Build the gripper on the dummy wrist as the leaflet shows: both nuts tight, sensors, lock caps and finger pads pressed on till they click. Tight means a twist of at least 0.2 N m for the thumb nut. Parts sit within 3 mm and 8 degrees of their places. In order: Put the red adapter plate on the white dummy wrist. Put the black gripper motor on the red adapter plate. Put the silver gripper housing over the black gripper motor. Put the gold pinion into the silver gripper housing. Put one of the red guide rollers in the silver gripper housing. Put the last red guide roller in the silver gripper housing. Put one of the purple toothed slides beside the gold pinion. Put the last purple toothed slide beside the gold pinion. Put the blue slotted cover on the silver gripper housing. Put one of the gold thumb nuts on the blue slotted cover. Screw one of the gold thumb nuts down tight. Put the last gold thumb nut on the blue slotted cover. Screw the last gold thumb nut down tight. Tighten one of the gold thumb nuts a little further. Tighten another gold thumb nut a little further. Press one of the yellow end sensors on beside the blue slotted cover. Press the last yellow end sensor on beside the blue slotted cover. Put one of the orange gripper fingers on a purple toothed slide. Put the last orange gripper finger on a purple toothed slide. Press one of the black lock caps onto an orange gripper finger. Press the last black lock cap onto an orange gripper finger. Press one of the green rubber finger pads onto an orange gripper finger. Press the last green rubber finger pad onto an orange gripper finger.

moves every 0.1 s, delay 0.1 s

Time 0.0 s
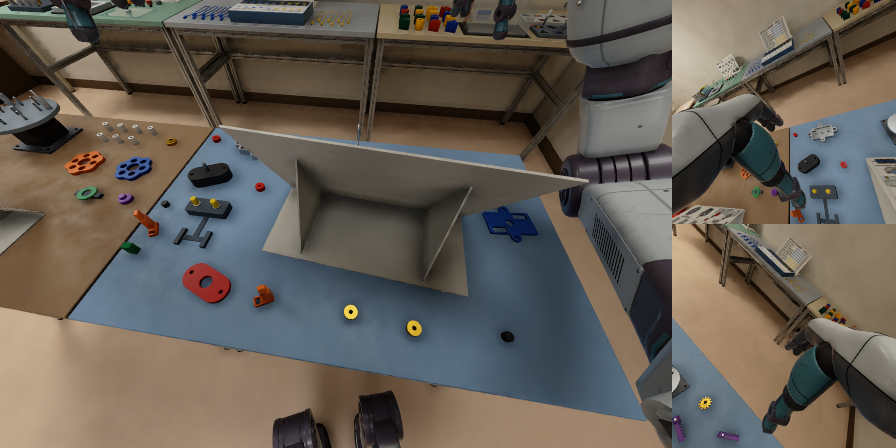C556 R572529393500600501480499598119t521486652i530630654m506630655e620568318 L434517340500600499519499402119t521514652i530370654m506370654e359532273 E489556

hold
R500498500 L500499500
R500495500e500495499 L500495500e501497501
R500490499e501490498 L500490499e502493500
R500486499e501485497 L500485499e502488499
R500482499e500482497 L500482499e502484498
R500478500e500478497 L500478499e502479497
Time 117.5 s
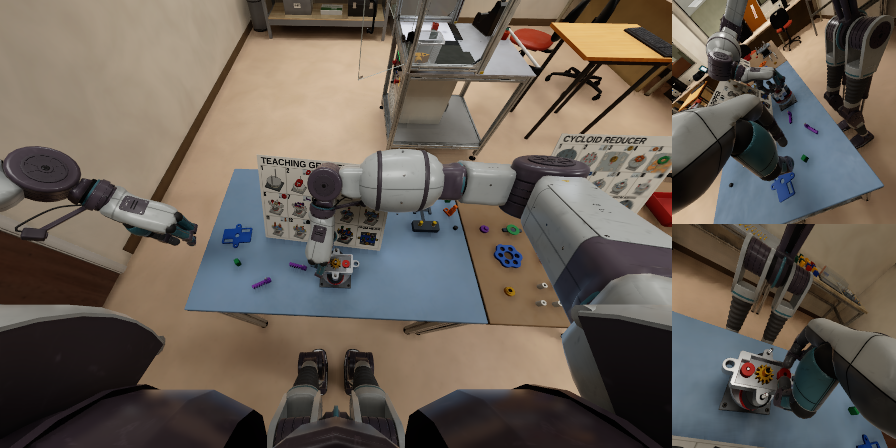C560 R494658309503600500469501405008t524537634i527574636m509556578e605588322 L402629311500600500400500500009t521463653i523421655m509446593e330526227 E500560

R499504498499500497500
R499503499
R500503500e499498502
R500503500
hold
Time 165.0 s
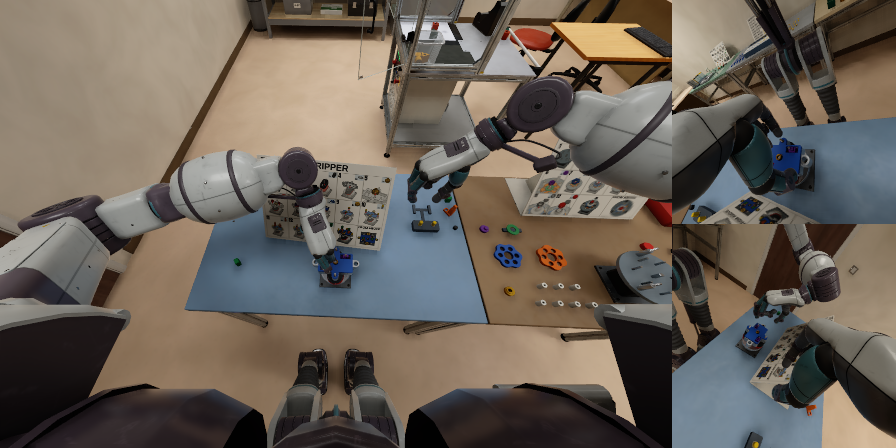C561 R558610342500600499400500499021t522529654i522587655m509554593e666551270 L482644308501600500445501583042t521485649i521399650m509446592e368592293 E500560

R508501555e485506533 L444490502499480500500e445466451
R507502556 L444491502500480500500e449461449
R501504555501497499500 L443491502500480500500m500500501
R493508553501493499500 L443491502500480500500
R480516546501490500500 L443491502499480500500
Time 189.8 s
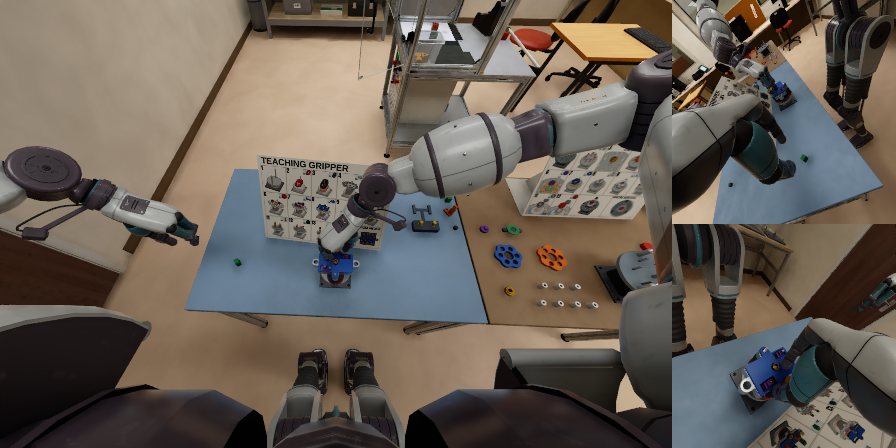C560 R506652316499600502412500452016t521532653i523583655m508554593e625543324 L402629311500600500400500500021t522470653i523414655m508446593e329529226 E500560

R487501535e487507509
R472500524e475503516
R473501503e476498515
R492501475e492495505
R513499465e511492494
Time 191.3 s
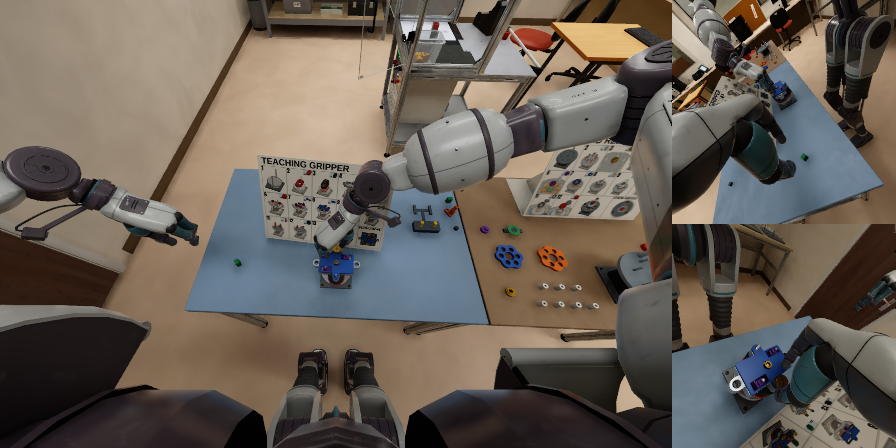C561 R503653315499600502413500451017t520531654i523583655m508554593e622542325 L402629311500600500400500500021t522470653i523414655m508446593e330529225 E500560

R509500525e508504495
R487500536t500501500e488506509
R472500524t499500500e475503517
R473500504
R491501476
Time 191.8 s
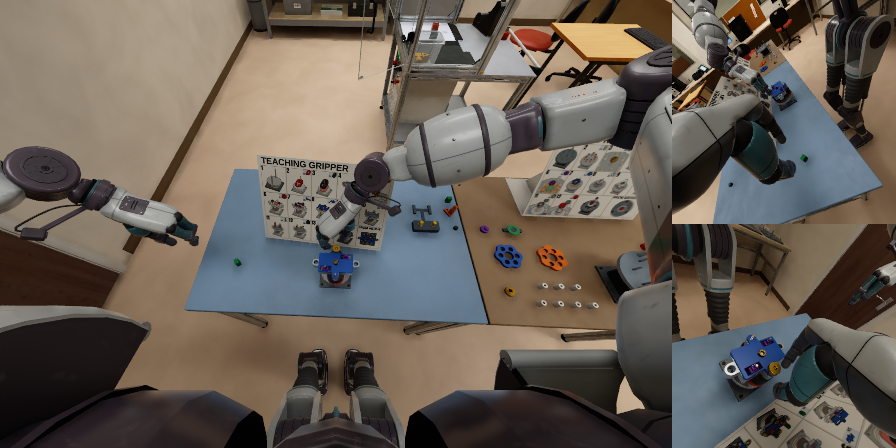C561 R498653321500600501413500451015t521533653i523583655m508554593e619544327 L403630310500600500400500500021t522470653i523414655m508446593e330529224 E500560

R513500464e510492494
R528499478e523493485
R527499499t507505500
R508500525t502502500
R487500536
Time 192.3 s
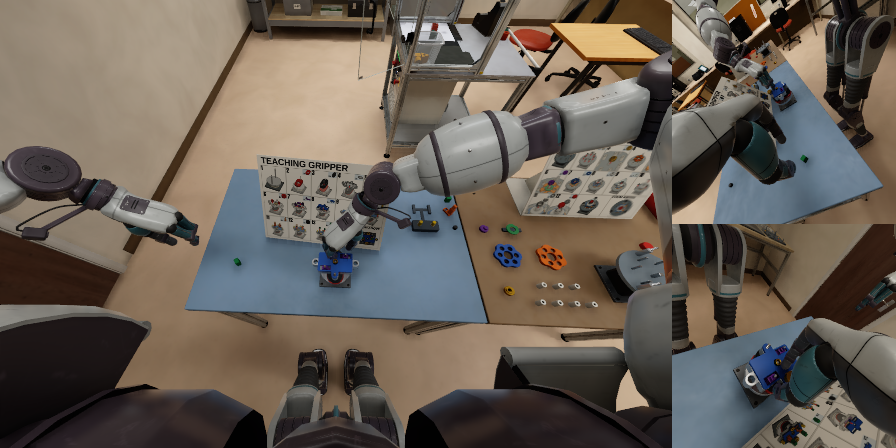C560 R506653319499600501412500452016t522533653i524584655m508554593e624543324 L402629311500600500400500500021t522470653i523414655m508446593e329529226 E500560

R472500524e475502517
R473500505e474495517
R491502476e490492507
R513500465
R527498478
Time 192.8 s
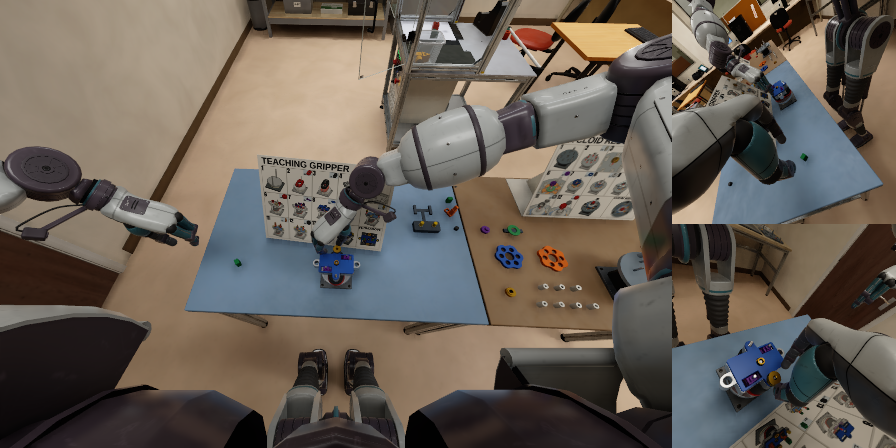C561 R502653315500600501413500451019t519529654i523583655m508554593e619541327 L402630311500600500400500500021t522470653i523414655m508446593e330529225 E500560

R527500498
R509499525e507503495
R487500536e487504509
R472500524e475502517
R472501506e475498516
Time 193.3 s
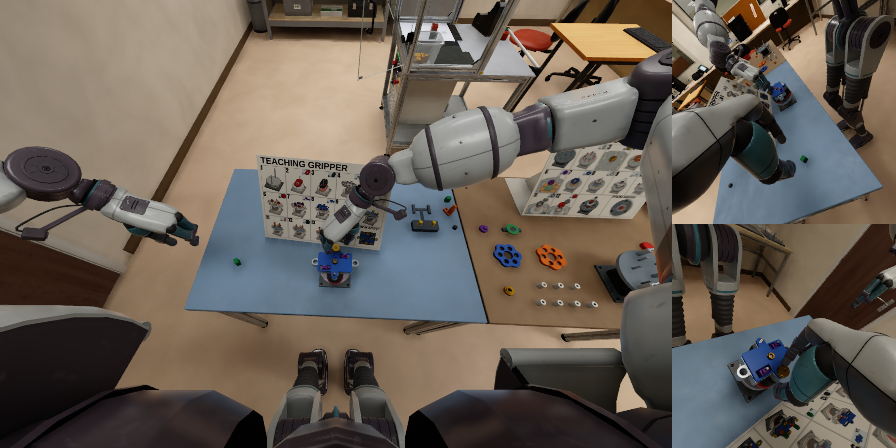C560 R500652323499600501413500451016t522533653i523584655m508554593e620543326 L402629311500600500400500500021t522470653i523414655m508446593e330529225 E500560

R491501477e491494506
R513499465e509491494
R527498477e523494485
R527500498e524501484
R508500525e508505495
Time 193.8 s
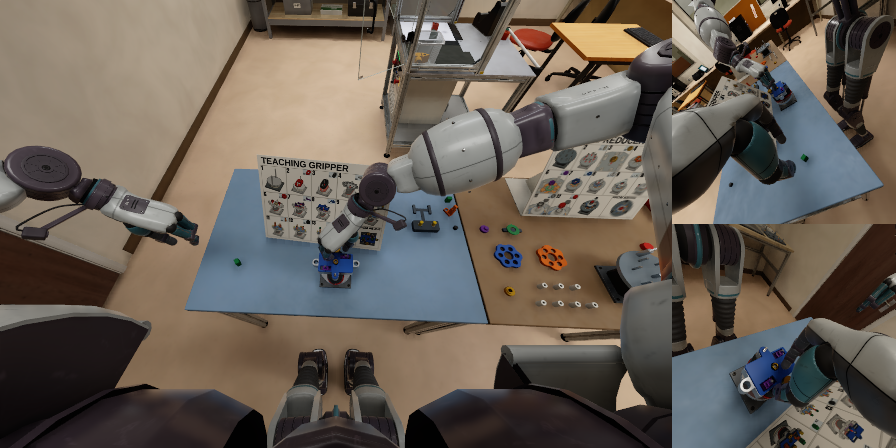C560 R506652316499600502412500452016t521532653i523583655m508554593e623541325 L402629311500600500400500500021t522470653i523414655m508446593e329529226 E500560

R487500537e488507508
R472500524e476503515
R472501506e475498515
R491502476e490494506
R512500464e509491496
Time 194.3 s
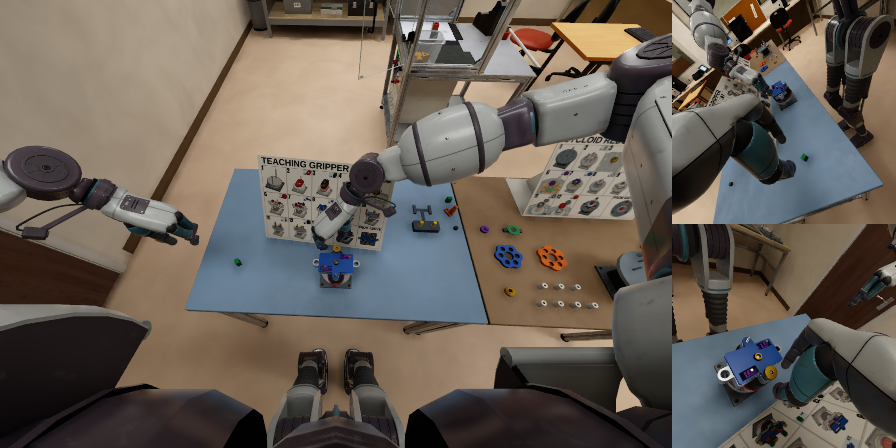C561 R499653319500600501413500451016t521532653i523583655m508554593e617542328 L403630310500600499400500500021t522470653i523414655m508446593e331529225 E500560

R520498475e517493490
R516499492
R504500512
R494501518
R492501513
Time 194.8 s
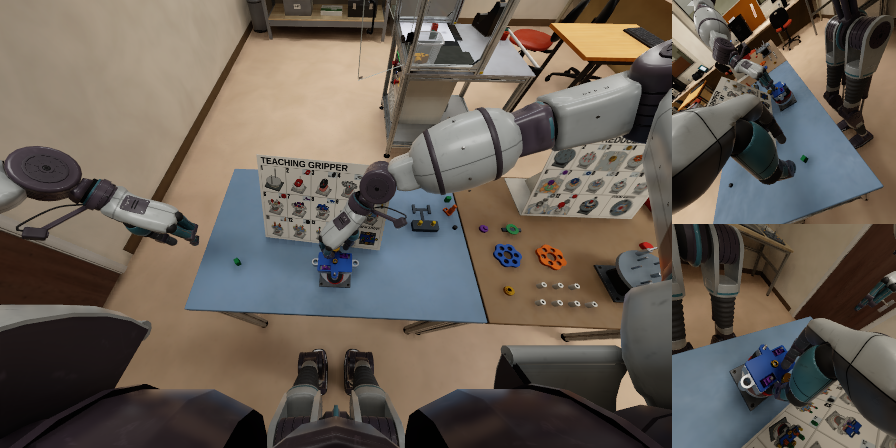C560 R502653319499600501412500452015t521533653i523583655m508554593e621541326 L402630311500600500400500500021t522470653i523414655m508446593e330529225 E500560

hold
hold
R501499499
hold
hold
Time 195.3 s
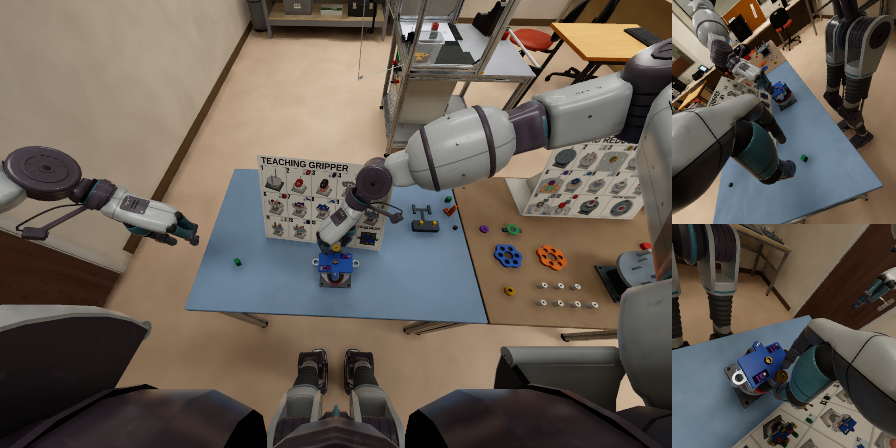C560 R502652319499600501413500452015t521533653i523583655m508554593e620541327 L402629311500600500400500500021t522470653i523414655m508446593e329529226 E500560

hold
R500501501
R500500501
hold
hold
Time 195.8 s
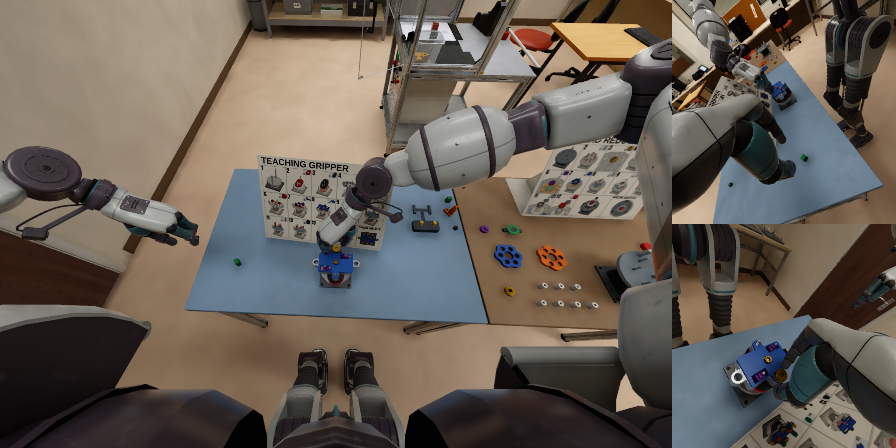C560 R502653319499600501413500452015t521533653i523583655m508554593e620542327 L402629311500600500400500500021t522470653i523414655m508446593e330529226 E500560

hold
L504489508498498500500
L510478517497496500500
L518473530496494500500
R501499500 L524475539494492500500
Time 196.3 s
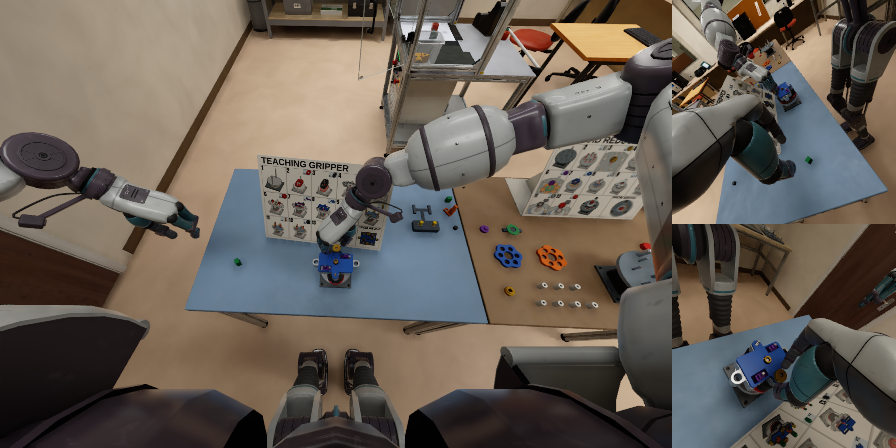C560 R502653320499600501412500452015t521533653i523583655m508554593e620542327 L407621319500600495400500494021t522470653i523414655m508446593e330533230 E500560

R500497500 L528476546493492500500
R500493501 L528477549494492500500
R500487501e501490500 L526480550494492499500
R502482500 L523484551494491499500
R514484498500502500500 L519488554495491499500
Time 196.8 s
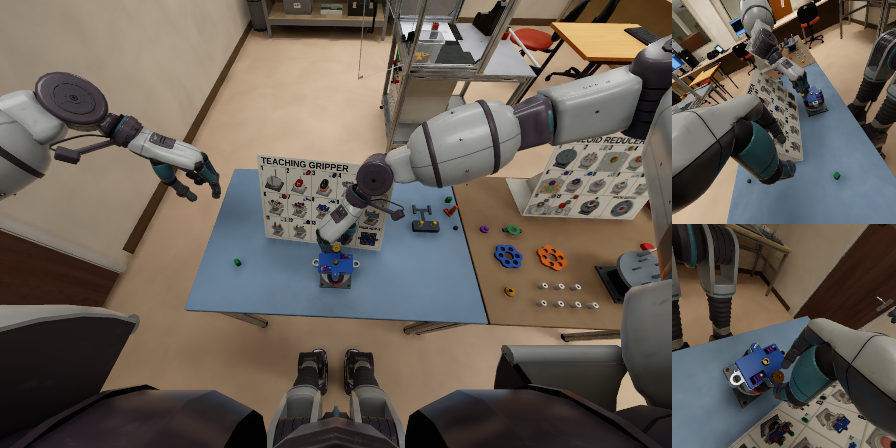C561 R503646319499600501412500452015t521533653i523583655m508554593e621538326 L420611344503599483402500479021t522470653i523413655m508446593e334555253 E500560

R529490497500504500500 L515492556495492499500e521527552
R543493497500506500500e541492468 L512496558495492499500e523522551
R551492496500507500500e551500455 L511499559494492499500e526519550
R555491495499508500500e557507444 L509501559495491499500
R557491494499508500500e554505440 L508502559495491499500
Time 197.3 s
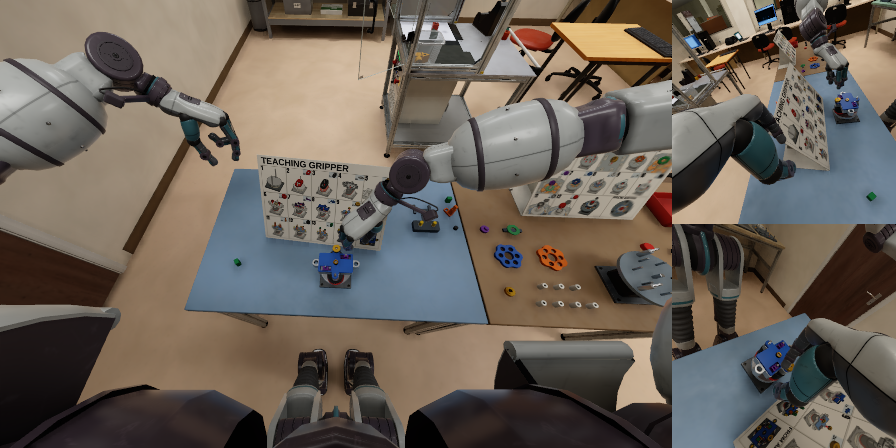C561 R526642317499600501407500463015t521533653i523583655m508554593e643537307 L426609374509596474407499464021t522470653i523413655m508446593e347567280 E500560

R557491494499508499500e547499440 L511506556495492498500
R555490495499508499500 L517512553495492498500
R555491496499508499500e539506433 L525523544496492498500
R556491496499508499500 L533532534496492498500
R557491495499508499500 L538538523496491498500
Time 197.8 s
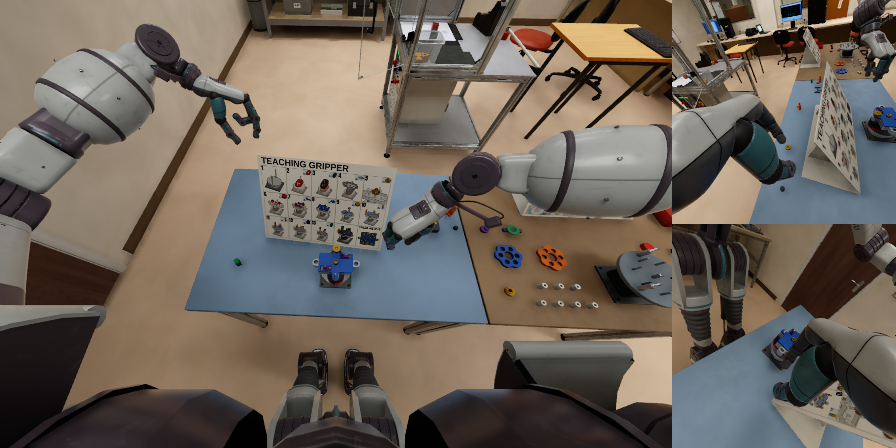C561 R553638315500600501403500475015t521533653i523583655m508554593e666538273 L436617395517593466412499453021t522470653i523413655m508446593e364574300 E500560

R556490496500508500500 L540539516496491498500
R556491495500508499500 L539542512496492497500
R555491495499508499500 L540543512496492497500e524520511
R555490497499508499500 L539542513496491497500e524519510
R553491497499508499500 L538541513496491497500e525520509
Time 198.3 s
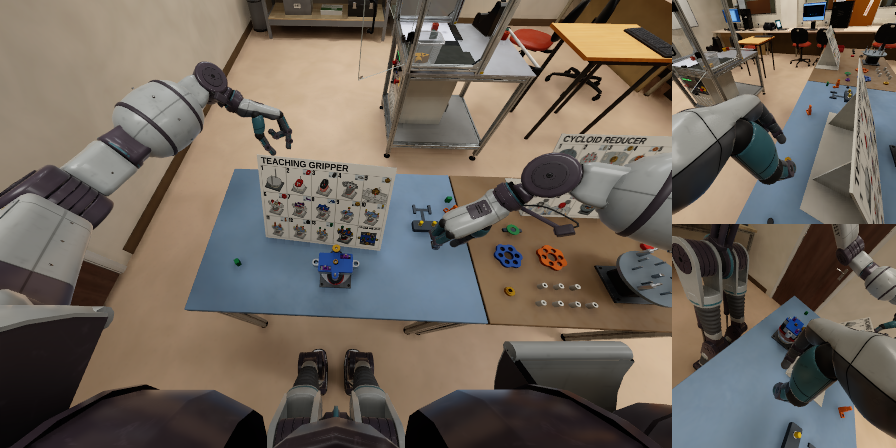C560 R584632313499600501400499491015t521533653i523583655m508554593e675539239 L459639404528587461421498439021t522470653i523413655m508446593e377585308 E500560

R548493497499507499500 L533540510497493497500e523521507
R541494498499506499500 L526537507498494497500
R532494499500505499500 L516540505499495498500
R524496499500503499500 L507545504499497499500
R513498500 L501546502
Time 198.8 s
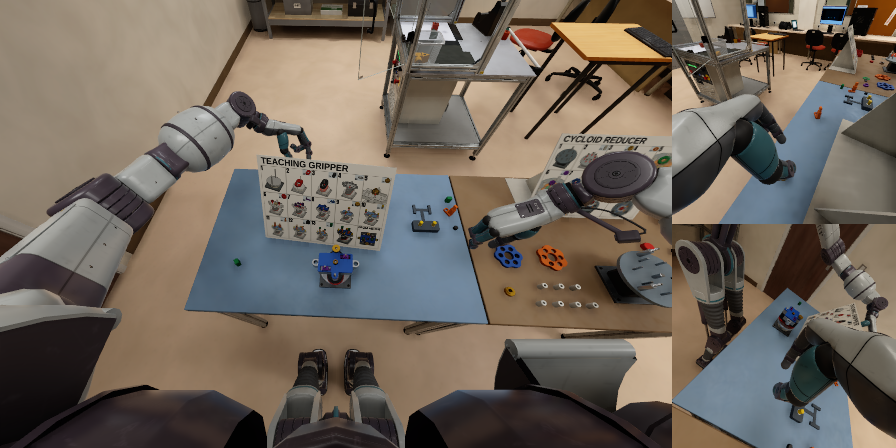C560 R601630311500600501400500499015t521533653i523583655m508554593e675540221 L469657406534585459426498433021t522470653i523413655m508446593e389595311 E500560

L499541502
R500500501 L498539502e514512500
R500500500 L499538501e515511501
L499525501501499500500e510507500
R500500500500501500500 L500511500e504503499
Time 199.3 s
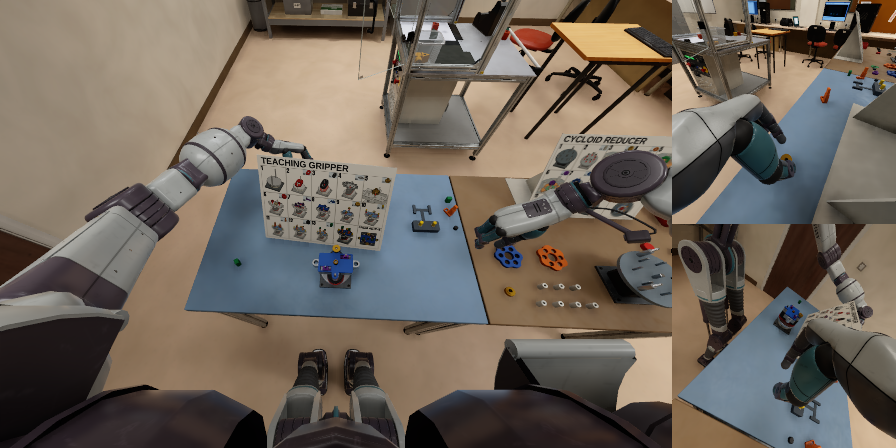C561 R602629311500600500400500499015t521533653i523583655m508554593e675540220 L469676407535584459426498433021t522470653i523413655m508446593e397602311 E500560

L499501500e499500499
hold
hold
hold
hold
